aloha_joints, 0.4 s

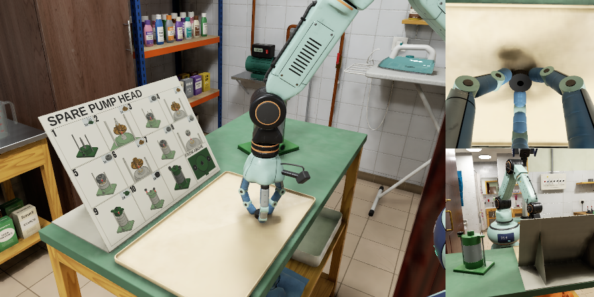R joints -21 34 109 -6 30 -34, 418 169 823, -1 0 -100, 51 86 0, 27, tips 0 -20 148, 19 11 148, -19 11 148. Torso joints 258. Base. Camera 147 805 1296, 46 -78 -42, -86 -51 1
[-0.361, 0.587, 1.898, -0.101, 0.524, -0.596, 0.19, 0.000, -0.020, 0.148, 0.019, 0.011, 0.148, -0.019, 0.011, 0.148, 0.258, 0.000, 0.000, 0.000]

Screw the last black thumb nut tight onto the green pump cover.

[-0.361, 0.588, 1.897, -0.101, 0.523, -0.596, 0.07, 0.000, -0.013, 0.142, 0.009, 0.005, 0.142, -0.009, 0.005, 0.142, 0.258, 0.000, 0.000, 0.000]
